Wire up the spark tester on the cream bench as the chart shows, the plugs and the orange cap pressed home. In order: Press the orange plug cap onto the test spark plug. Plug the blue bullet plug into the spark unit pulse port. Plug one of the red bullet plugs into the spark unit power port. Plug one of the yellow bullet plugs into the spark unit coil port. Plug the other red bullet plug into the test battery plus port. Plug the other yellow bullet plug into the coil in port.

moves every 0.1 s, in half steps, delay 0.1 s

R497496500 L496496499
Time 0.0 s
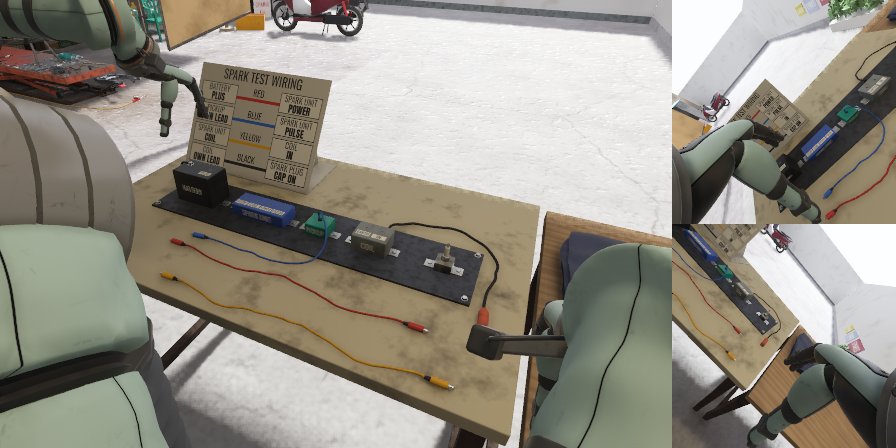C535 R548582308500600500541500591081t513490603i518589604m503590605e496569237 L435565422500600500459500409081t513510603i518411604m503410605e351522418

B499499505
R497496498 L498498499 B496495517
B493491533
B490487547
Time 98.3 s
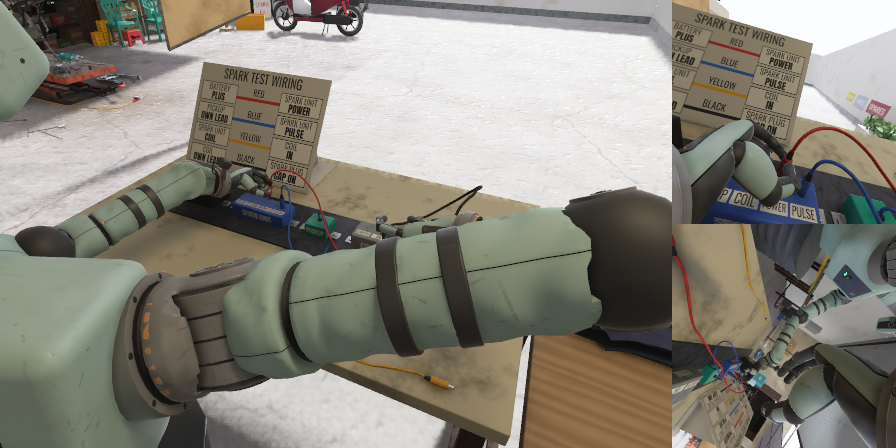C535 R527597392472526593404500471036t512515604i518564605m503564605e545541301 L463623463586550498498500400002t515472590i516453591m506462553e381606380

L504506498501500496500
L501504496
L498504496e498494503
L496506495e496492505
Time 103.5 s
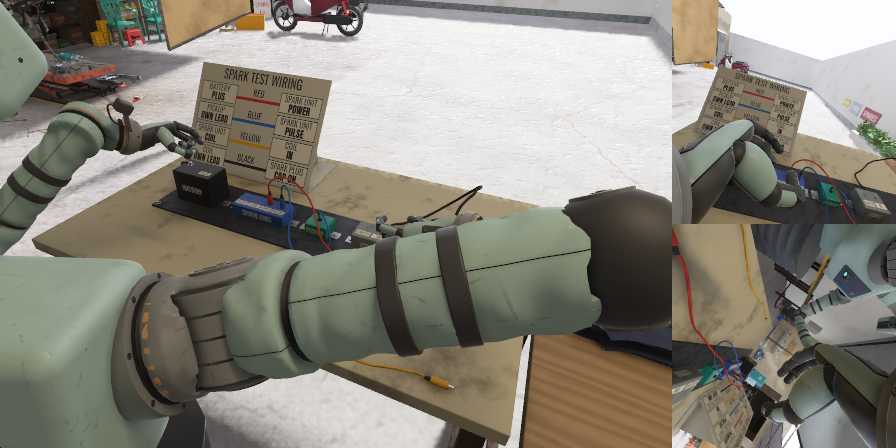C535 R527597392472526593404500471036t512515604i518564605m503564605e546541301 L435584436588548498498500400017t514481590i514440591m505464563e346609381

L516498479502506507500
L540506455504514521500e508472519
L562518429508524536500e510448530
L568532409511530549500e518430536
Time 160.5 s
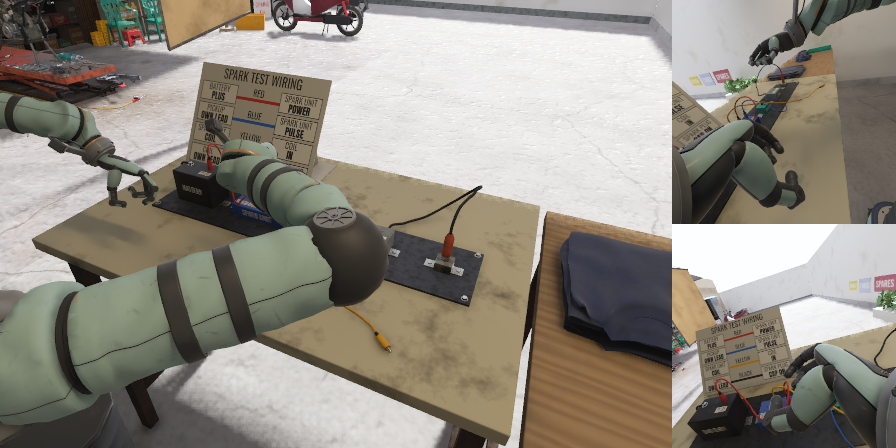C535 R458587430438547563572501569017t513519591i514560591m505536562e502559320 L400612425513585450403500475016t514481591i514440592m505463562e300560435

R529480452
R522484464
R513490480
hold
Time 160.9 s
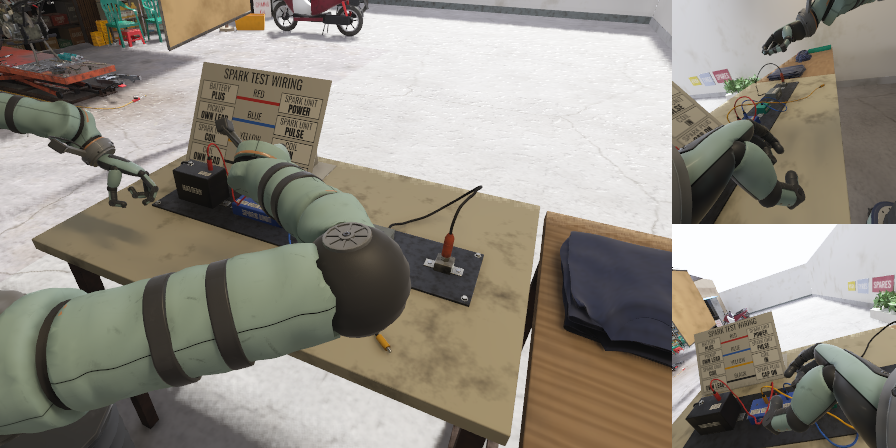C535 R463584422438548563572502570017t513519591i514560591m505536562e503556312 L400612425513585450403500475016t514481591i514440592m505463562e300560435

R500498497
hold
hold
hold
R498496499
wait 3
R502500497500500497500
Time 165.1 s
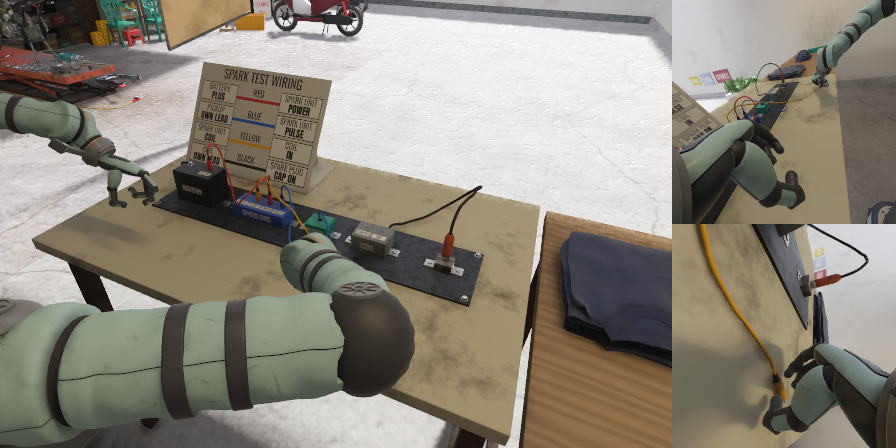C535 R521642366524586456588500547017t513519591i514560591m505536562e505570308 L400612425513585450403500475016t514481591i514440592m505463562e300560435

hold
Rt501501500
hold
Rt501503500i500497500
Rt501505500i500495500
hold
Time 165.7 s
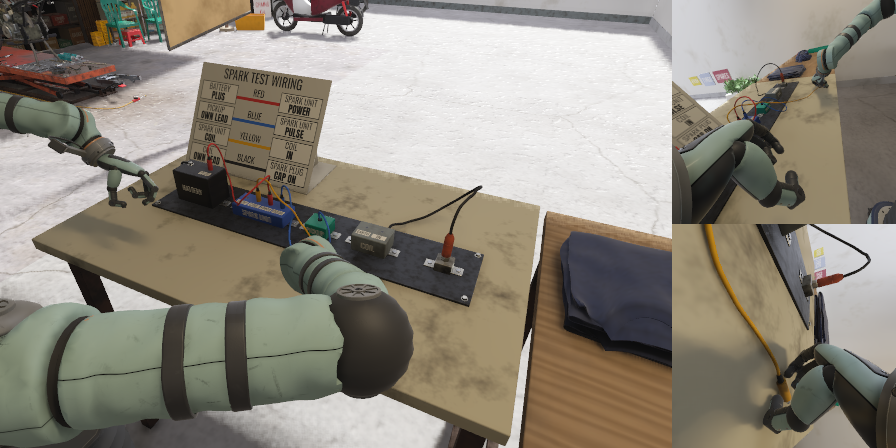C535 R521642366524587456588499547015t513520590i514559591m505536562e505570308 L400612425513585450403500475016t514481591i514440592m505463562e300560435

Ri501495500
Ri501496500
Rt501501500i501496500
Rt501502500i500496501
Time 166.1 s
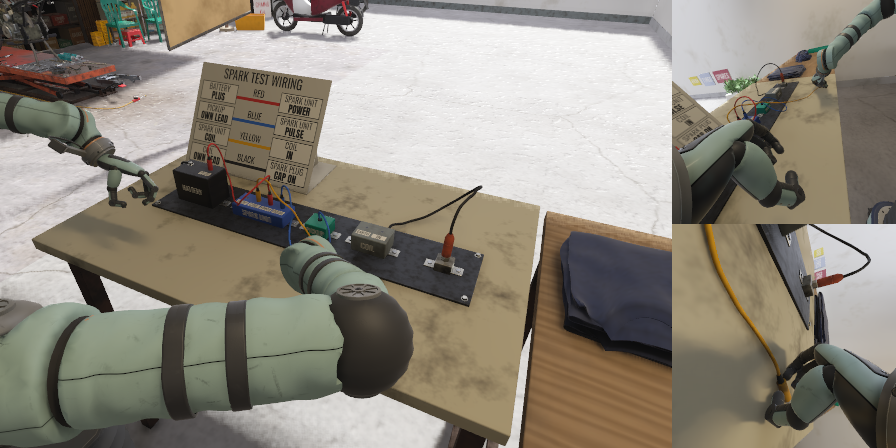C535 R521642366524587456588499547008t514524590i515554591m505536562e505570308 L400612425513585450403500475016t514481591i514440592m505463562e300560435

Rt501503500i500496501
Rt500503500i500496501
Rt500503500i500495500
Rt500503500
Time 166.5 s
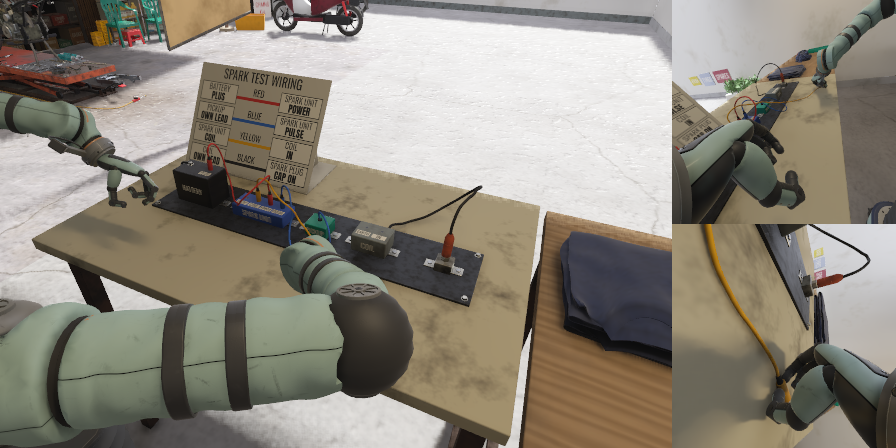C535 R521642366524587456588499547004t514527590i515550591m505536562e505570308 L400612425513585450403500475016t514481591i514440592m505463562e300560435

Rt501502499i501497499
Rt501510494i502490494m500500498
Rt503518489i504484488m500500497
Rt503520488i505482487
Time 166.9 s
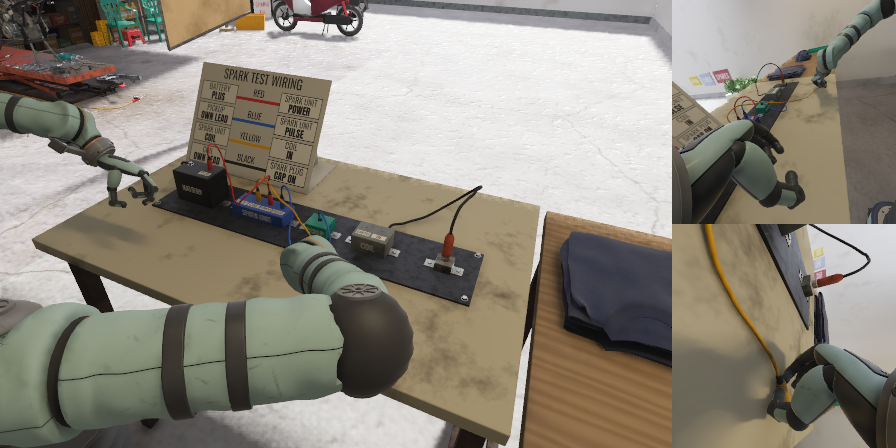C535 R521642366524587456588499547002t515528590i515548591m505536561e505570308 L400612425513585450403500475016t514481591i514440592m505463562e300560435

Rt503521487i505480486m500500497
Rm500500497
hold
Rm500500497
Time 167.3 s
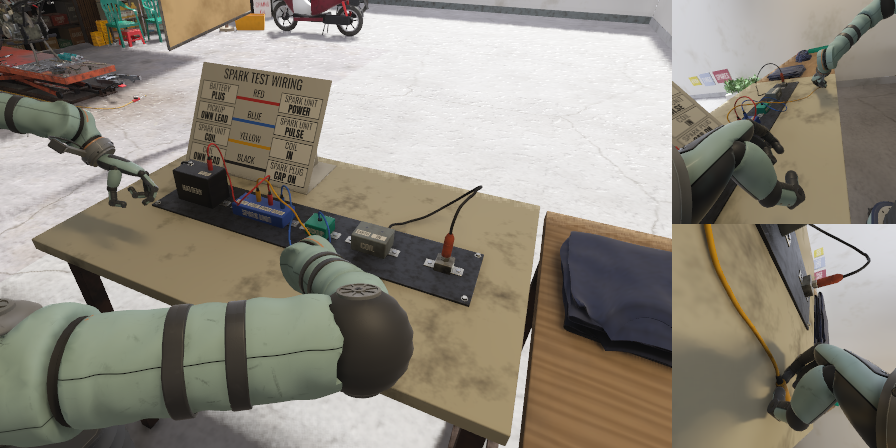C535 R521642366524587456588499547001t515528590i515548591m506536557e505570308 L400612425513585450403500475016t514481591i514440592m505463562e300560435

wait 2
R500480497503500502500m500500498
R500456497505500504500
R500430500508500506500t502517489i504483488m500501498
R499416504513498510500t501513492i503487491m500501498
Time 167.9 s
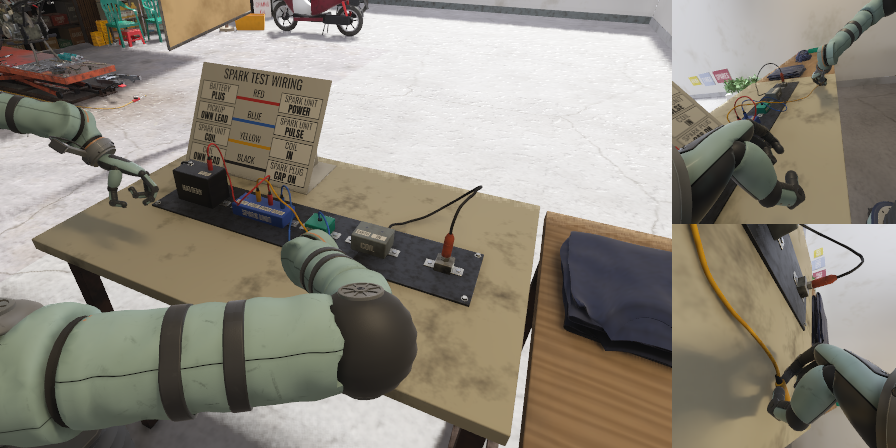C535 R521636366522588459588500547001t515528591i515548592m506537554e505565304 L400612425513585450403500475016t514481591i514440592m505463562e300560435

R503424520519496515500t501515491i503485490
R505442536525496520500t501517489i504484488
R506458548527496521500t501513493i503487492
R507472550529496522500t500510494i502489493e499492502
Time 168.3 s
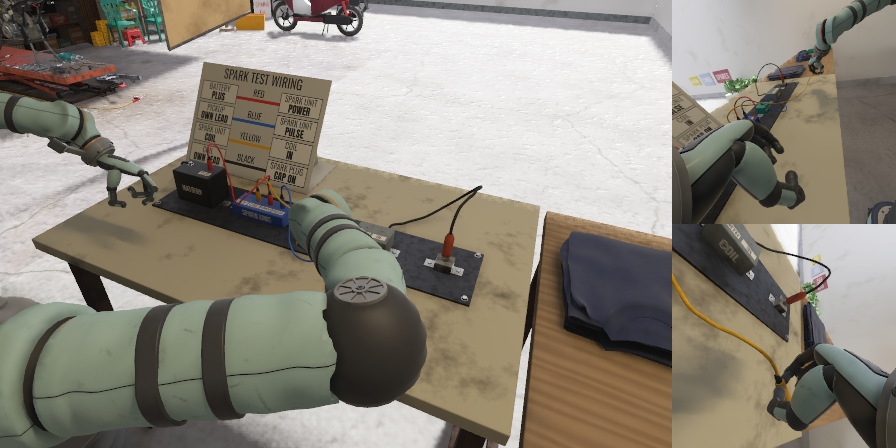C535 R521622371514595472587502550001t515528590i516547592m506538552e505560300 L400612425513585450403500475016t514481591i514440592m505463562e300560435

R508480552530494520500t501512494i503488492e500500500
R505482552530494520500t501514492i503486490
R505486552530496520500t502516491i504484489
R505488552530496520500t502518489i504482487
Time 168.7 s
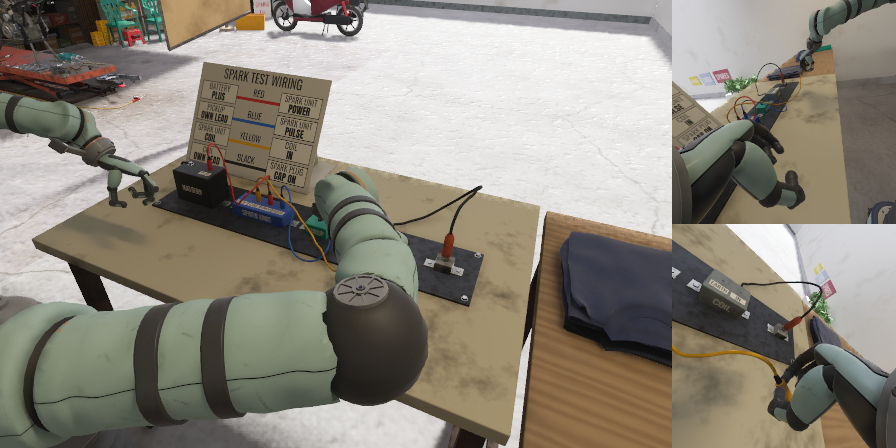C535 R523618384498600493584505554001t515529590i515547591m506538552e505560300 L400612425513585450403500475016t514481591i514440592m505463562e300560435

R505488552531494522500t503520487i505481485
R507488550531494522500
R507488553530496520500t503520488
R507490553530496520500
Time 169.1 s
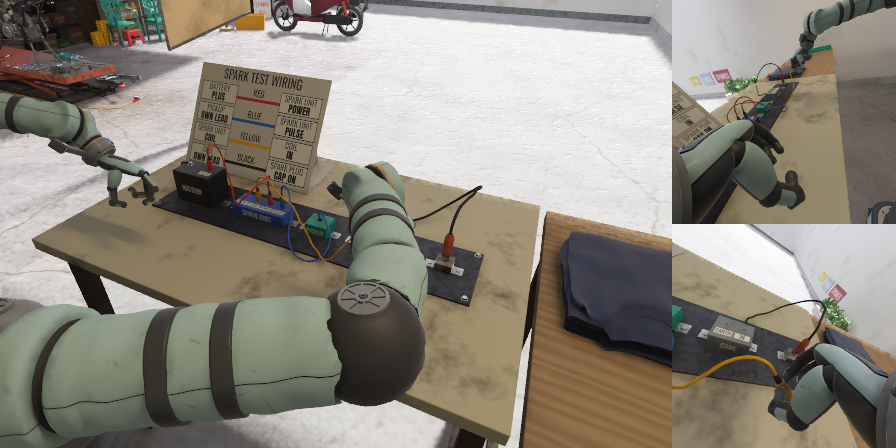C535 R524615397482597515581506558001t515529589i515547591m506538552e505564302 L400612425513585450403500475016t514481591i514440592m505463562e300560435

R505490552530494520500
R505490552530496520500
R505492552531496522500
R505492552531496522500
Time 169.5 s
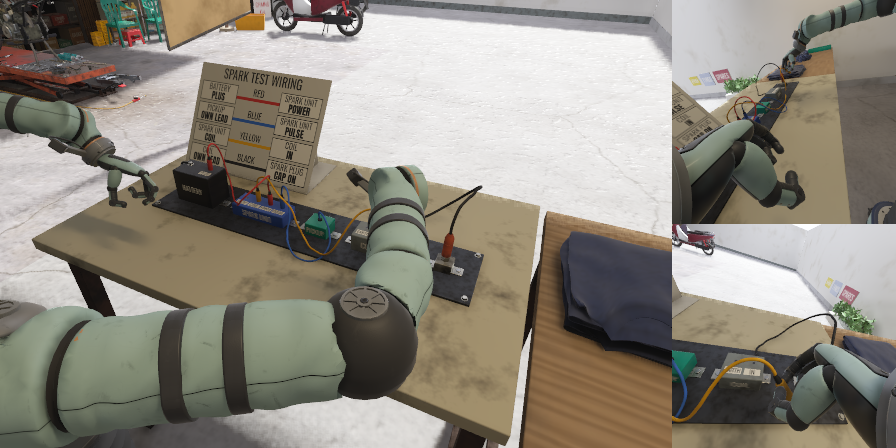C535 R525612411464586536577506563000t515529590i515547591m506538552e505571309 L400612425513585450403500475016t514481591i514440592m505463562e300560435

R505494552530496520500
R504496554530496520500
R501502554530496520500
R499512550529496522500
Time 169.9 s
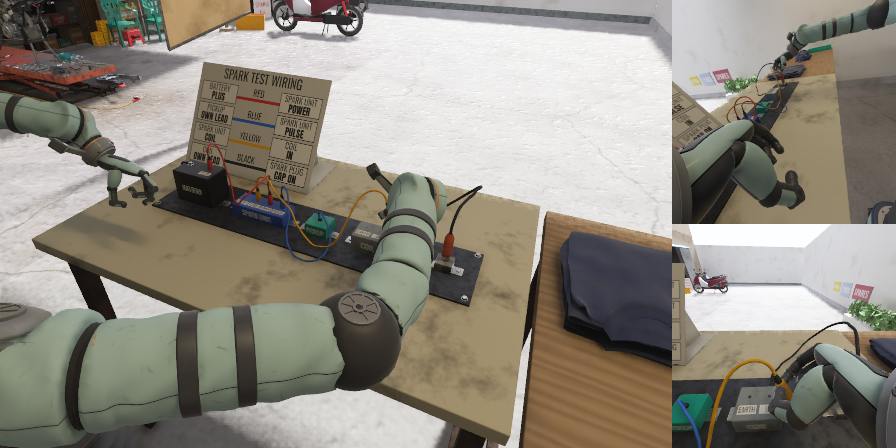C535 R527610424450569552574503567000t515529590i516547591m506538552e502582318 L400612425513585450403500475016t514481591i514440592m505463562e300560435

R493528538524496518500
R489544524519498512500
R490542513514500508500
R492530504508500506500t502518489i504482486
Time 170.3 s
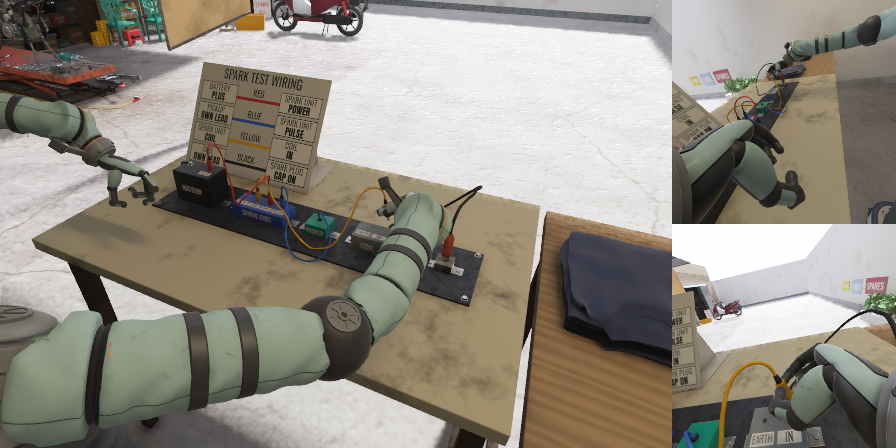C535 R526616432441554560572501570000t515529590i516547591m506538552e498590325 L400612425513585450403500475016t514481591i514440592m505463562e300560435

R493516500t502514493i503486490m500501500
R496504499502500501500t501509495i502489493m500501499
Rt501508496i502491494
R497496498
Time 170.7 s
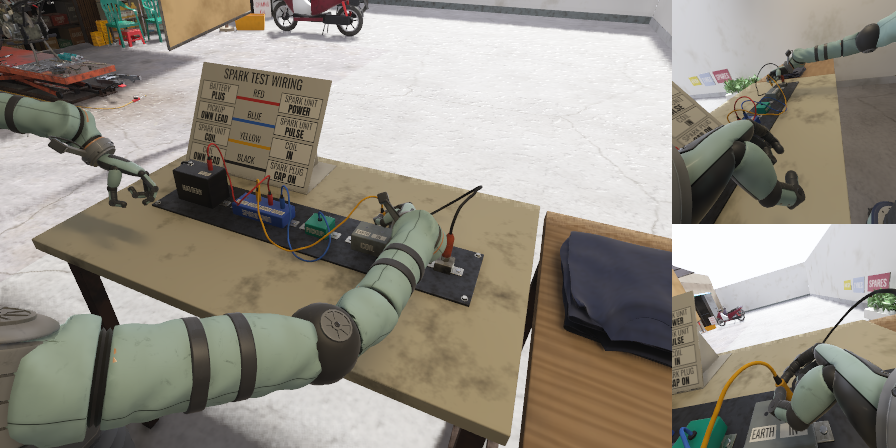C535 R525621433439550562572501570001t514529590i517547592m506538552e495595327 L400612425513585450403500475016t514481591i514440592m505463562e300560435

Rm500500501
hold
hold
hold
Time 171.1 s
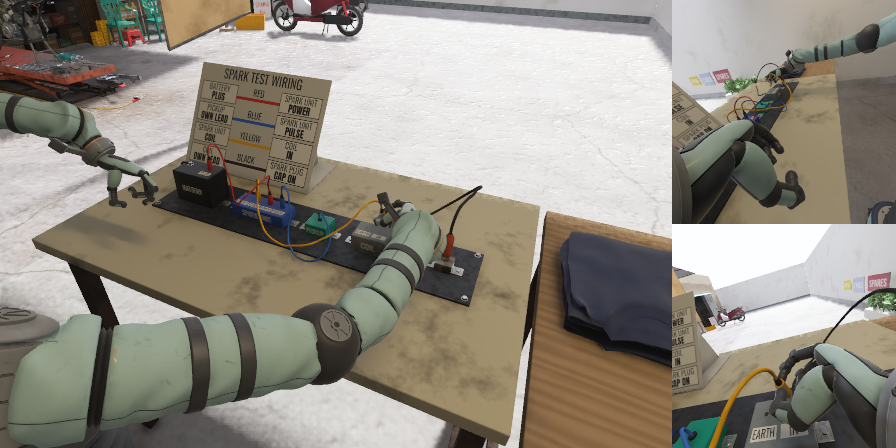C535 R525621433439550562572501570001t513529589i520546591m506538552e495595327 L400612425513585450403500475016t514481591i514440592m505463562e300560435

R498498493498500503500t504508497i498491494
R497500490492500507500
R496502489491500508500
R496502489494500508500
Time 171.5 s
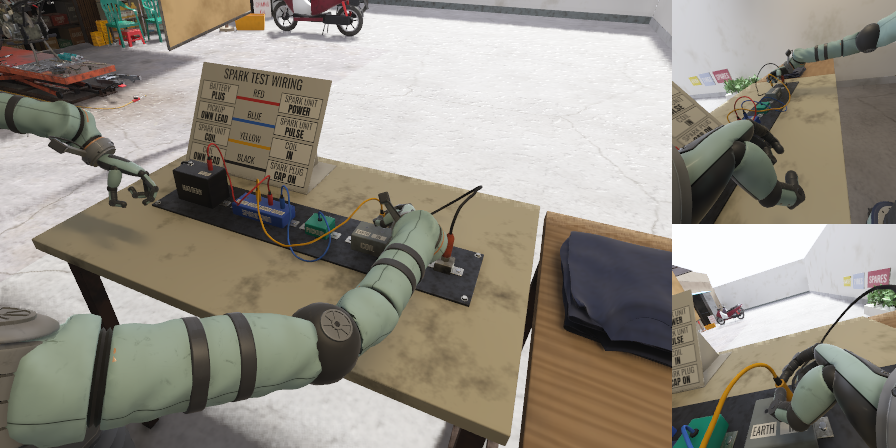C535 R525621432438550561572504570002t514528590i516547591m506538552e496594327 L400612425513585450403500475016t514481591i514440592m505463562e300560435

R496502492496500505500
R496504495
R497504498
R498506499
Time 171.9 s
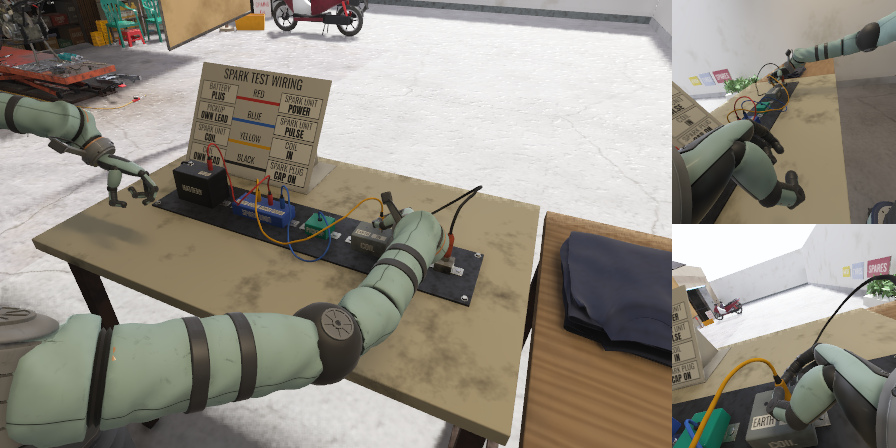C535 R524622431436549559571510569002t516528590i516547591m506538552e496594327 L400612425513585450403500475016t514481591i514440592m505463562e300560435

R498506499
R497504498
R500502497
R501500498t500511495
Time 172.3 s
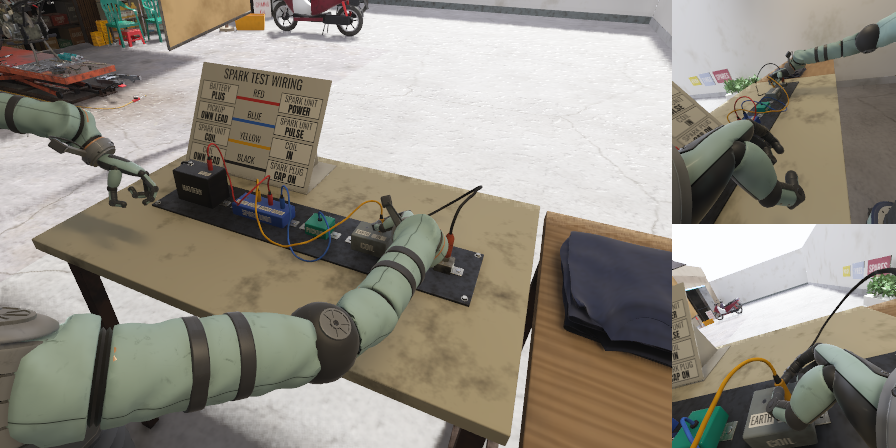C535 R524624431436549559571509569002t516528590i516547591m506538552e495595328 L400612425513585450403500475016t514481591i514440592m505463562e300560435

R502500501t500513494i502488493
R502500501t501515492i503487491
R502500501t500517491i503485489
R503498500t500519489i503483488
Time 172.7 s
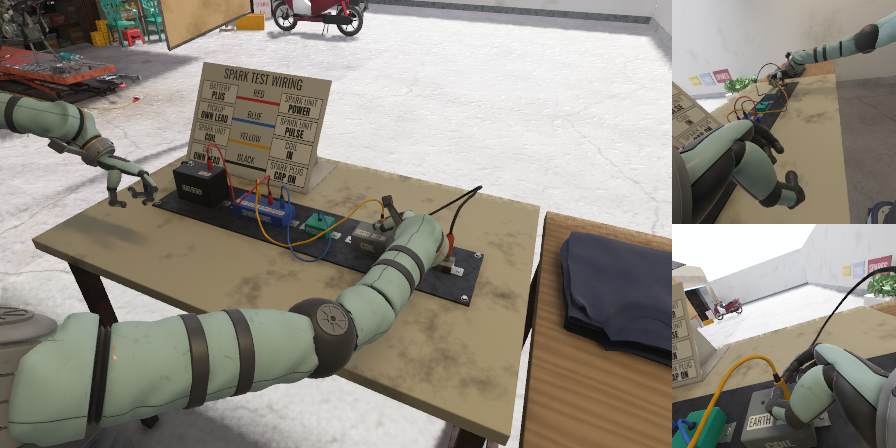C535 R525624432436549559571510569002t517528590i516546591m506538552e494595329 L400612425513585450403500475016t514481591i514440592m505463562e300560435

Rt500521487i504482486
hold
R498498499
hold
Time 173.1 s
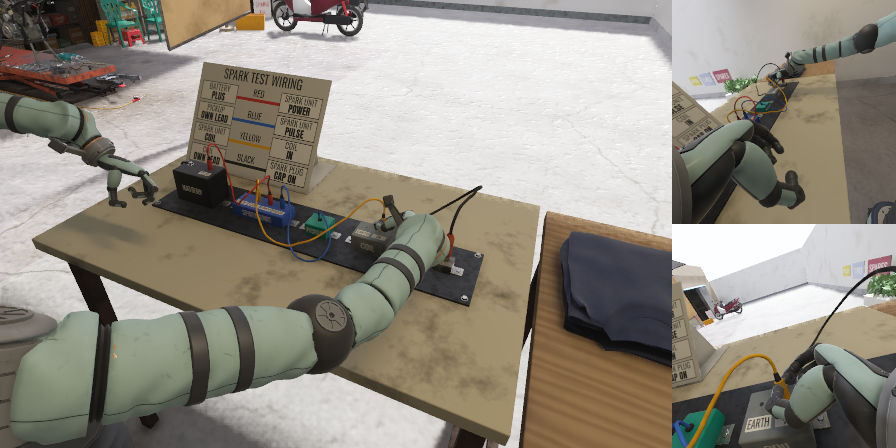C535 R525625432436549559571510569001t517529590i516547591m506538552e494594330 L400612425513585450403500475016t514481591i514440592m505463562e300560435

hold
hold
hold
hold
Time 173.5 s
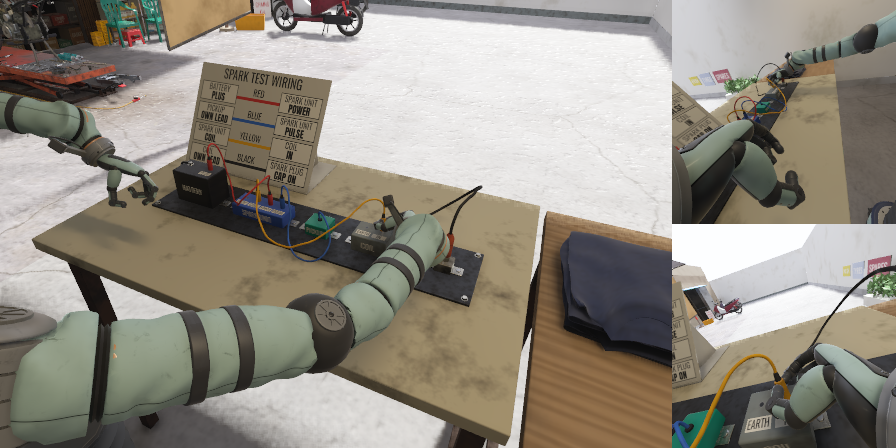C535 R525625432436549559571510569001t518529590i516547591m506538552e494594331 L400612425513585450403500475016t514481591i514440592m505463562e300560435

hold
hold
hold
hold
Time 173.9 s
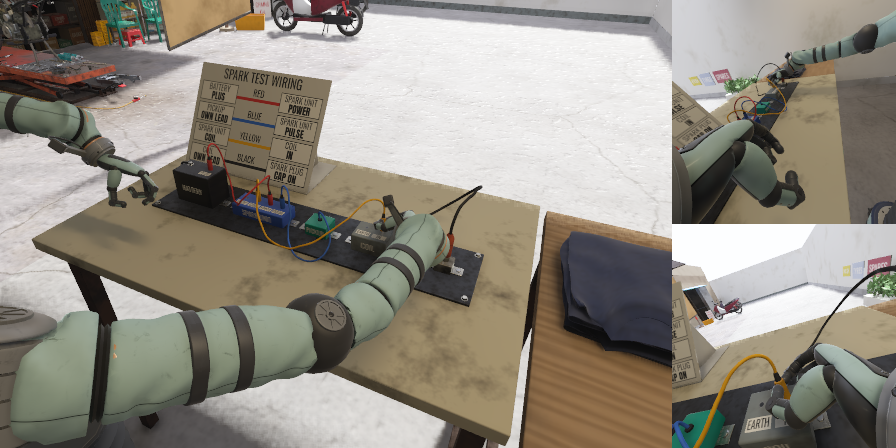C535 R525625432436549559571510569001t518529590i516547591m506538552e494594331 L400612425513585450403500475016t514481591i514440592m505463562e300560435

hold
hold
hold
hold
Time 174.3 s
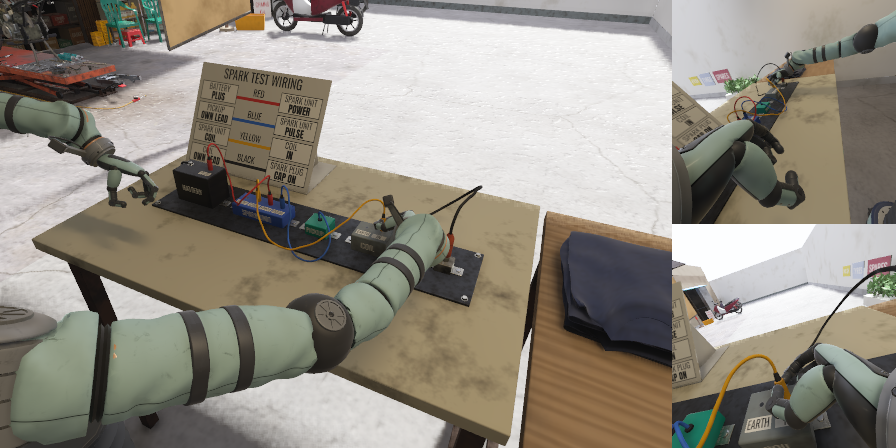C535 R525625432436549559571510569001t518529590i516547591m506538552e494594331 L400612425513585450403500475016t514481591i514440592m505463562e300560435

hold
hold
hold
hold
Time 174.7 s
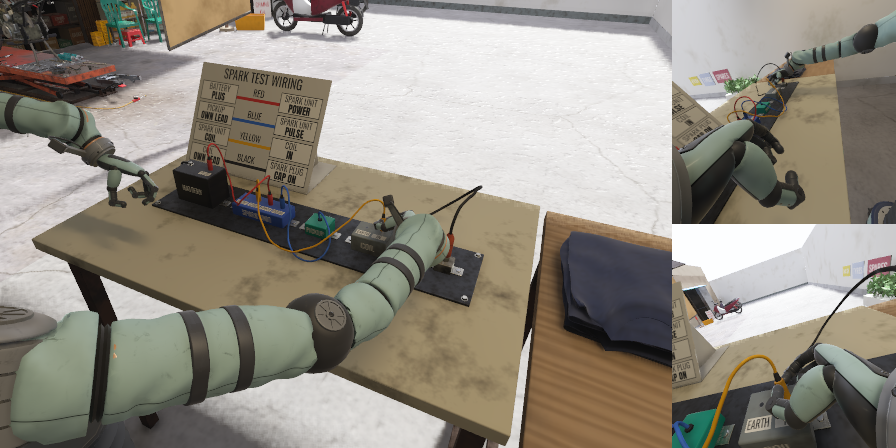C535 R525625432436549559571510569001t518529590i516547591m506538552e494594331 L400612425513585450403500475016t514481591i514440592m505463562e300560435

hold
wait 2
R500492497
R500486497
R499484502t499518488i504482486
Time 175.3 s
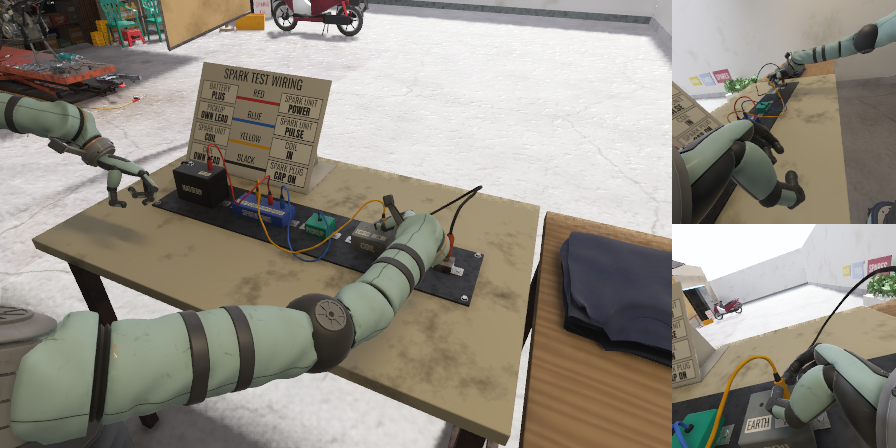C535 R525624432436549559571510569001t517529590i516547591m506538552e494594331 L400612425513585450403500475016t514481591i514440592m505463562e300560435

R498484503t498514492i503485490m500500499
R496490502t497510495i502489493
Rt498508496i502490494
hold
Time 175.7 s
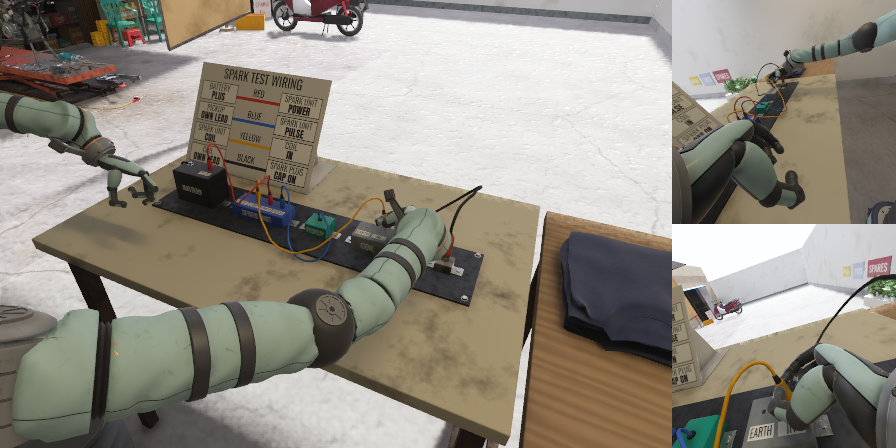C535 R526622434436549559571510569001t514529590i516547592m506538552e494593332 L400612425513585450403500475016t514481591i514440592m505463562e300560435

Rm500500501
hold
R498494496
hold
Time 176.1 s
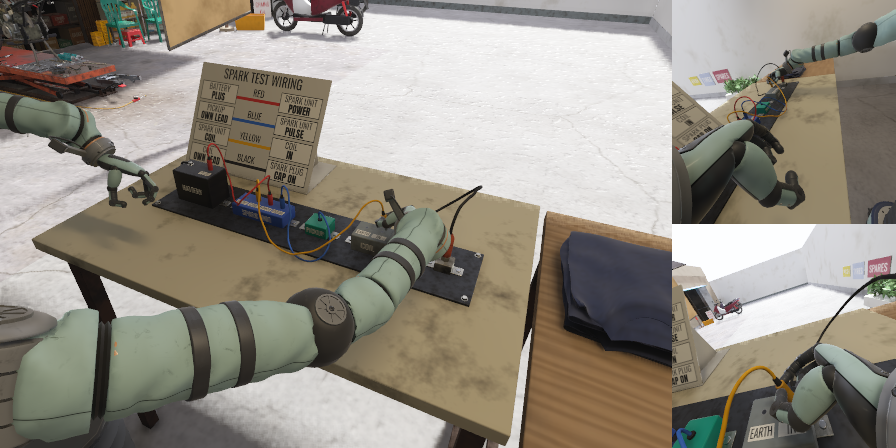C535 R526622434436549559571510569002t512528590i515547592m506538552e494593332 L400612425513585450403500475016t514481591i514440592m505463562e300560435

R498494496
R496494495
hold
hold
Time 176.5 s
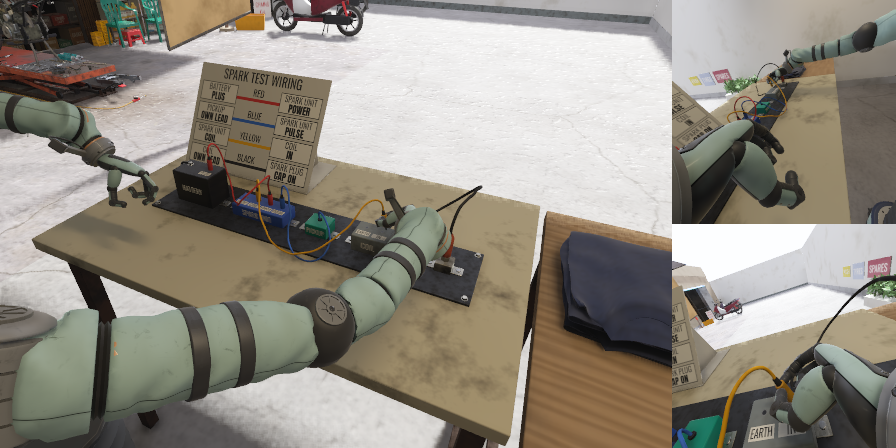C535 R526622433436549559571509569002t512528590i516547592m506538552e494593331 L400612425513585450403500475016t514481591i514440592m505463562e300560435

Rt503509496
R496496499502500501500
R493496500504500505500
R491498498504500505500
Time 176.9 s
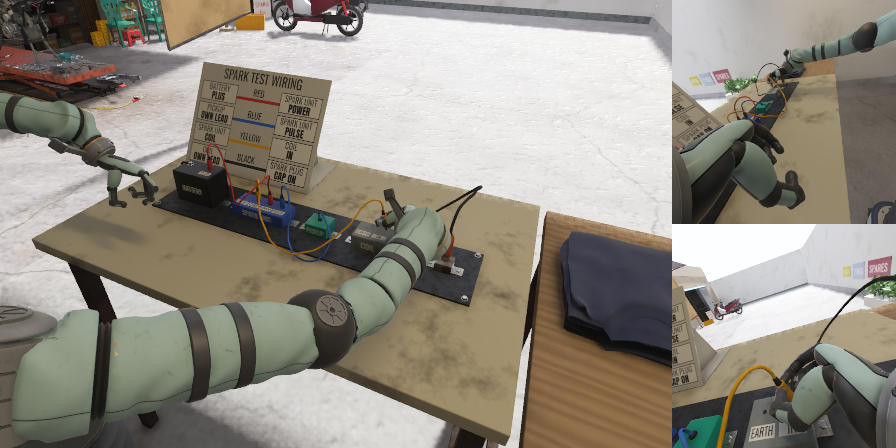C535 R525622434436549559571509570002t513528590i516547592m506538552e494593331 L400612425513585450403500475016t514481591i514440592m505463562e300560435

R490502497505500504500
R491500498
R496498499502500501500
R497496498
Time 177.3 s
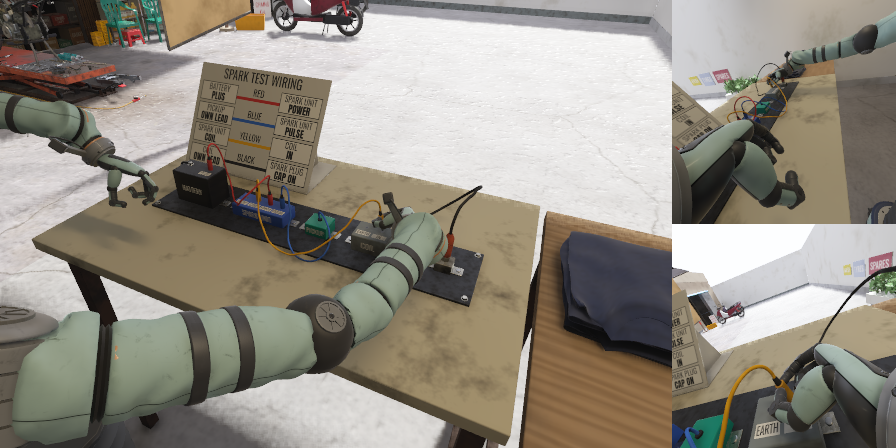C535 R524623434434545560571510570002t513528590i516547592m506538552e493595331 L400612425513585450403500475016t514481591i514440592m505463562e300560435

hold
hold
hold
R500498497
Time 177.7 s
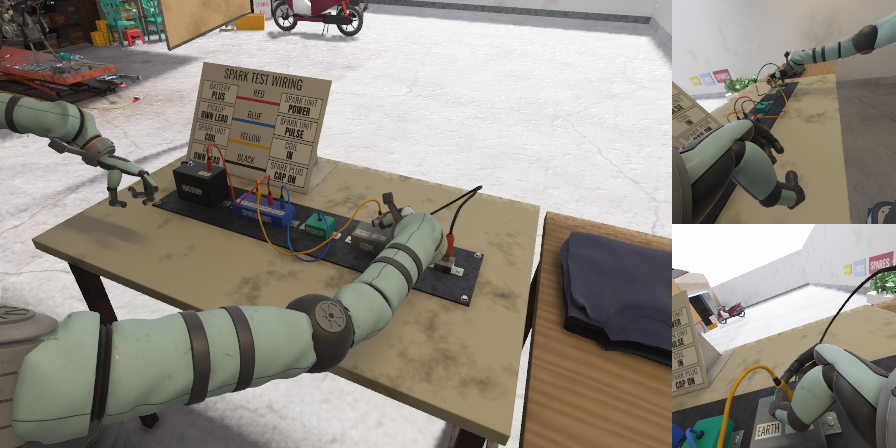C535 R524623434434545560571510570002t513528590i516547592m506538552e493595331 L400612425513585450403500475016t514481591i514440592m505463562e300560435

R500502497
R498506496
hold
hold
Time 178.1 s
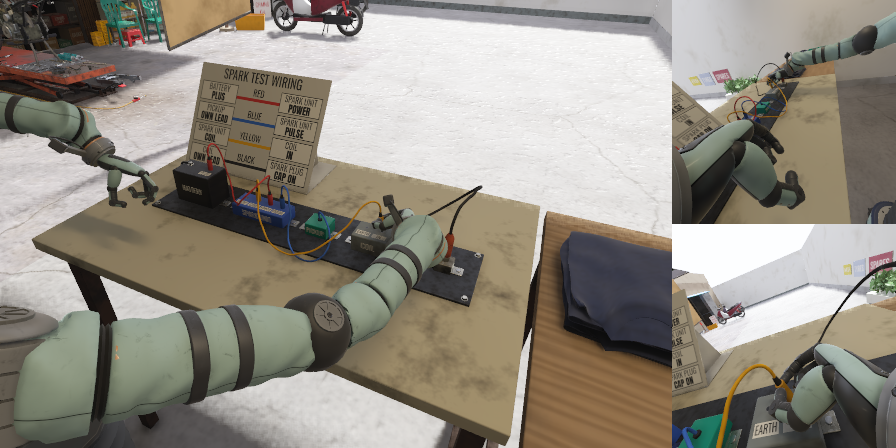C535 R524624434434545561571510570002t513528590i516547592m506538552e493595332 L400612425513585450403500475016t514481591i514440592m505463562e300560435

hold
hold
R498500496t503510496i502489492
R500500493t503512495i503488491m500499500
R502500491t503514493i503486489
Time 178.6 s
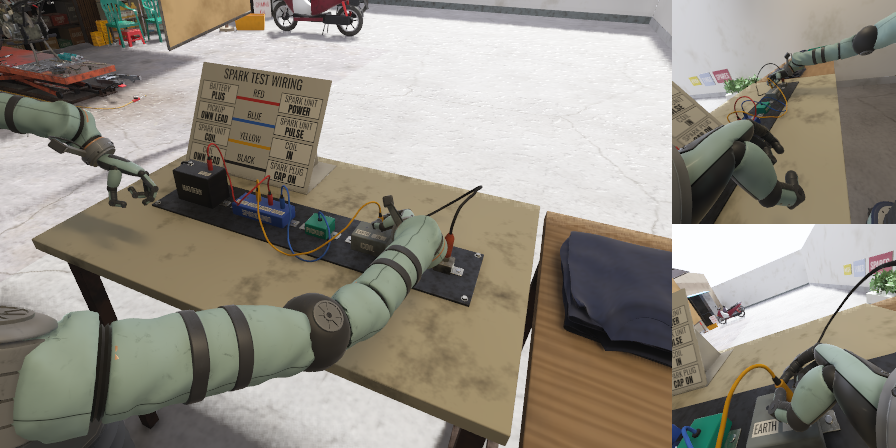C535 R524624434434545560571510570002t514528590i516547591m506538553e493595332 L400612425513585450403500475016t514481591i514440592m505463562e300560435

R503498492t503516492i503484488
R503500490t504518490i504482486
Rt504520488i505481484
hold
